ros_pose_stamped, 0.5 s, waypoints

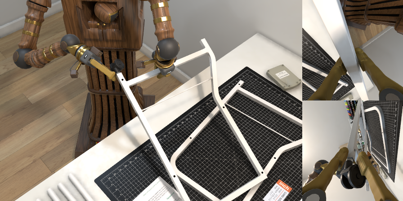R 444 83 1005, 57 80 -18, -56 22 -80, 20. L 390 252 977, -40 -11 -91, -76 -52 39, 8. Camera 1299 252 1878, -65 -2 -76, -5 100 1
right_pose: {position: {x: 0.4443, y: 0.0826, z: 1.0052}, orientation: {x: -0.626, y: 0.445, z: 0.004, w: 0.640}}
right_gripper: {position: 0.0200}
left_pose: {position: {x: 0.3904, y: 0.2522, z: 0.9766}, orientation: {x: 0.859, y: -0.467, z: -0.152, w: 0.146}}
left_gripper: {position: 0.0081}

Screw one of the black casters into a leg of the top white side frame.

right_pose: {position: {x: 0.4523, y: 0.0818, z: 1.0240}, orientation: {x: -0.869, y: 0.114, z: -0.200, w: 0.438}}
right_gripper: {position: 0.0240}
left_pose: {position: {x: 0.3911, y: 0.2518, z: 0.9783}, orientation: {x: 0.863, y: -0.461, z: -0.149, w: 0.146}}
left_gripper: {position: 0.0003}
